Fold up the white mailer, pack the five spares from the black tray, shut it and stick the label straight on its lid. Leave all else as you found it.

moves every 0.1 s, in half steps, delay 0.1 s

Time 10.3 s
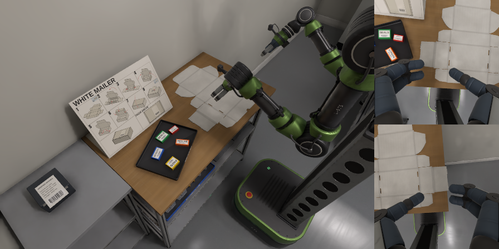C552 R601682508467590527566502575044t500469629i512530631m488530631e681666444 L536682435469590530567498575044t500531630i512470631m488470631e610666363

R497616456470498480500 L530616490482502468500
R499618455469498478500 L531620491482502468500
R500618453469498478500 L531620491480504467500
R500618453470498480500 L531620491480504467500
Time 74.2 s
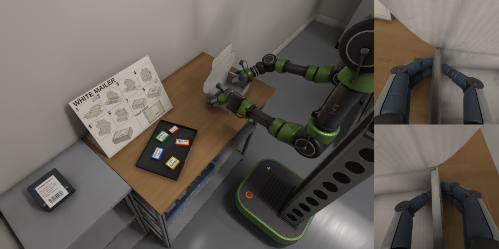C552 R564726509436565541558506581005t500493642i512514645m488515646e675666451 L532723466442567547559495580012t500516643i512487644m488486645e608666362

L500512500t500489496m500505498
L500518500i500505499m500505499
L502524501
L500530500502500501500t500491497
L500532500t500492498i500507498m500506498
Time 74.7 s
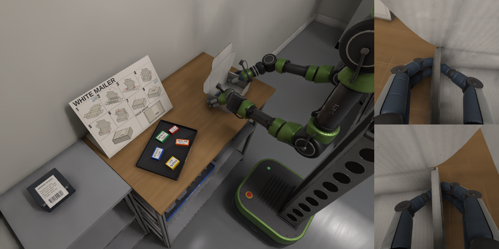C552 R564726509436565541558506581005t500493642i512514645m488515646e675666451 L532724466442566547559495580011t500514642i512486644m488486645e608666363

L501532498501500503500m500507498
L503536499t500494498m500508497
L502538501503502507500t500494499m500508498
L502536501t500494498
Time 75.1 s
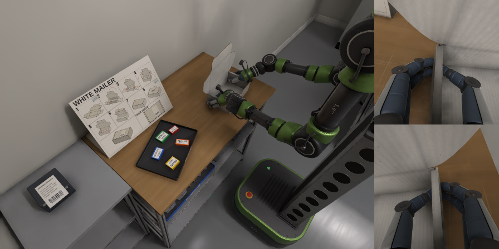C552 R564726509436565541558506581005t500493642i512514645m488515646e674666451 L532726466442567546558495581006t500510642i512487644m488487645e607666363

L503536502505502508500
L503536502504502509500i500507499m500508498
hold
Li500507498
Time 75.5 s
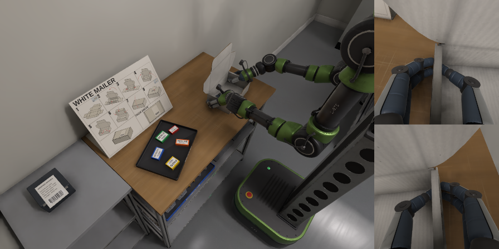C552 R564726509436565541558506581005t500493642i512514645m488515646e674666452 L532726466440566545560500580005t500510642i512487645m488488645e607666363

hold
L503538502511498502500
hold
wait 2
R503512495506498501500 L502518501505496499500
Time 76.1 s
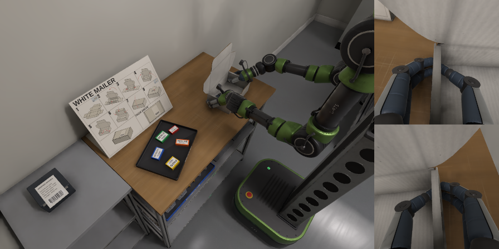C552 R564726509436565541558506581005t500493642i512514645m488515646e674666452 L532726466440566545560501580005t500510642i512487645m488488645e607666364

R507504497509498496500 L502502501501498498500
R511502497509502496500 L499498506501502498500
R518502497505508499500 L498496515504512505500
R523502497503514502500t500511495 L496496518506516506500
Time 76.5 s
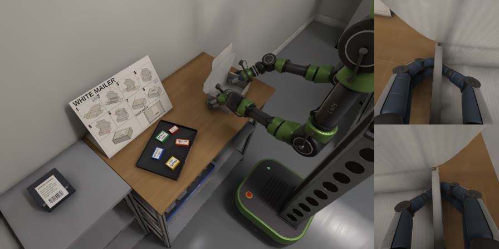C552 R564726510438566542558502581004t500492643i512514645m488514645e675666451 L532726466442570542559500581005t500510643i512488645m488489645e607666363

R523502497503514502500t500508496i500492497m500492497 L497496520504516505500t500494498i500505499m500506498
R517502499502512504500t500503499i500497499m500497499 L498496515t500498499i500502499m500502499
Rt500499500i500501500m500501500 L499498509502506504500t500501500i500499500m500499500
Rt500498500i500502500m500502500 Lt500502500i500498500m500498500
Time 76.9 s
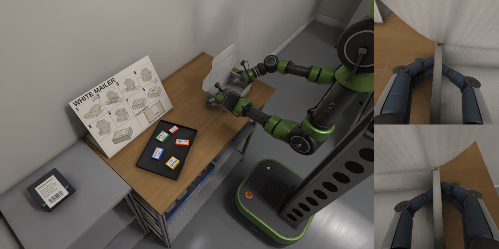C552 R567725510441566548564501577005t500492643i512514645m488514646e678666448 L531726469445568548565500576006t500511643i512488645m488488645e605666366

Rt500497500i500503500m500503500 Lt500503500i500497500m500497500
R504504498502500501500t500496500i500504500m500504500 Lt500504500i500496500m500496500
Rt500487501i500509500m500509500 Lt500511501i500491500m500490500
Rt500487502i500507501m500507501 Lt500511502i500491501m500490501
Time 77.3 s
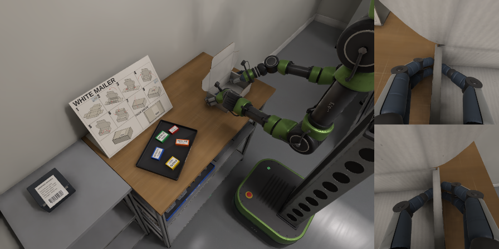C552 R567725510442566548565502576011t500489643i512517646m488517646e679666448 L531725469445567549566500575012t500514643i512485645m488486646e605666366

Rt500489502
Li500496501
Rt500497501i500501500m500501500 Lt500502501
R503500499 L501498498m500499500
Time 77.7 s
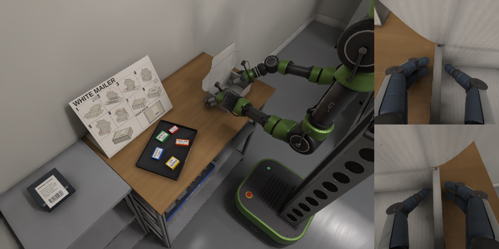C552 R567725510442566548565501576031t500476645i512524646m488524647e679666448 L531726469445567549566500575032t500525645i512476646m488476646e605666366

R507492497500500500500 L503492495500500500500
R523468486496500495500t500499500 L516466482494500494500i500499500
R540440473489500487500 L528436466488500485500t500504500i500495500m500496500
R558412463484500481500 L533412443480500479500t500512500i500487500m500487500
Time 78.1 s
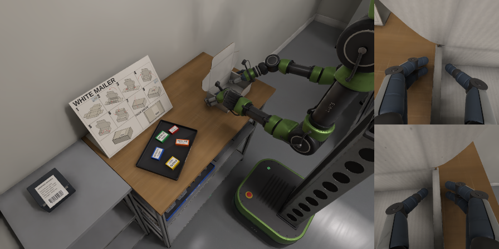C552 R569723509443567547565502576033t500474646i512525646m488525647e680666447 L532723468446569548566500575034t500526646i512476646m488475646e606666365

R568396462480500476500t500496500i500504500m500504500 L527406425476496474500t500514500i500485500m500486500
R574386475477500472500t500488500i500513500m500513500 L509424424483484473500i500489500
R573380491474500470500t500480500i500520500m500520500 L489448430491468476500m500494500
R571378511473500467500t500483500i500518500m500518500 L470472437498458480500
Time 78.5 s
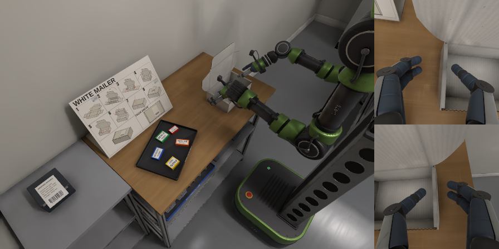C552 R580707503452579538564502577047t500467646i512531647m488531647e686665443 L536709457455580538563499577060t500539646i512462646m488462646e610665361

R569380526473500467500 L457486441502454482500
R564394530477500469500i500505500 L448496440502452485500
R553410528481500474500 L440502440504452486500
R536440517 L437504438504452486500
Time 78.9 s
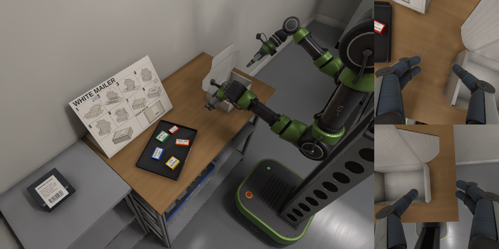C552 R590688507466590526564502576075t500454646i512546647m488546647e680666447 L529707447455585527541493591062t500540646i512461646m488461647e612665360

L435506437504450486500
L434506436504450486500
L434506436504450486500
L434506436504452486500
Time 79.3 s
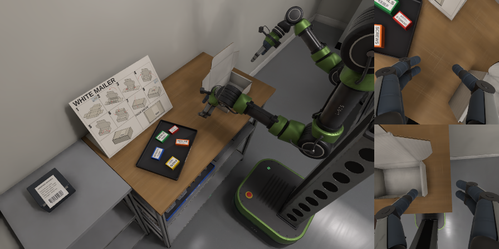C552 R593683508471593523564501576075t500453646i512546647m488546647e675666451 L518709437456588517514488598063t500540646i512461646m488461647e612665361

L434506436502452485500
L433506438502452485500
L433504438504452486500
L434506436504452486500
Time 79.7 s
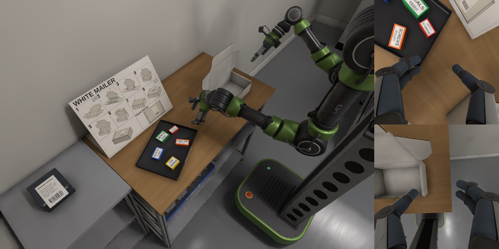C552 R593683508471593523565501576075t500453646i512546647m488546647e675666452 L507710426461592508486486598063t500540646i512461646m488461647e608666364

L434506436504452486500
L434506436502450485500
L433504438502450485500
L433504438502452485500
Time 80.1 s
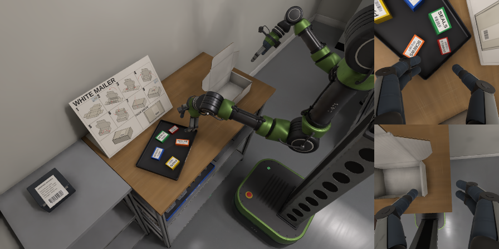C552 R593683508471593523564501576075t500453646i512546647m488546647e675666452 L496711416468595500459486590063t500540646i512461646m488461647e602666367

L433504438504452486500
L434506436504452486500
L434506436504452486500
L434504436502452485500
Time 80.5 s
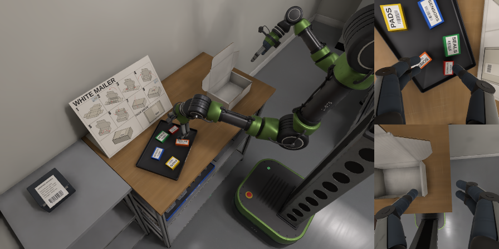C552 R593683508471593523564501576075t500453646i512546647m488546647e675666452 L485712406478597495435489575063t500540646i512461646m488461647e593665370

L432504435502452485500
L431504437502450485500
L431506437504452486500
L434504436504452486500
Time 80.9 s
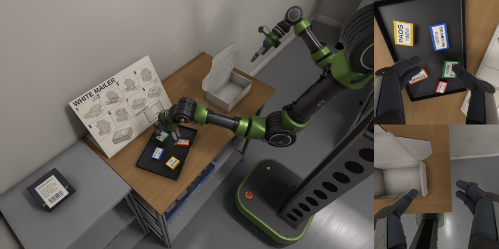C552 R593683508471593523564501576075t500453646i512546647m488546647e675666452 L474714395488599492416494555063t500540646i512461646m488461647e582663371

L439504439504454486500
L456502457502468489500
L477500476500482496500
L494498491
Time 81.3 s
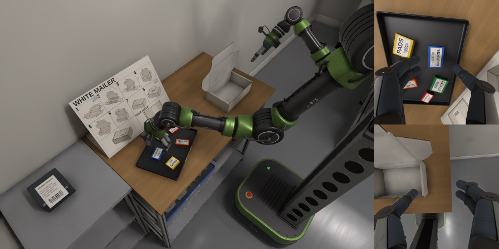C552 R593683508471593523564501576075t500453646i512546647m488546647e675666451 L465715386498600493406500534063t500540646i512461646m488461647e570659372

hold
hold
L503498499500500500500
hold
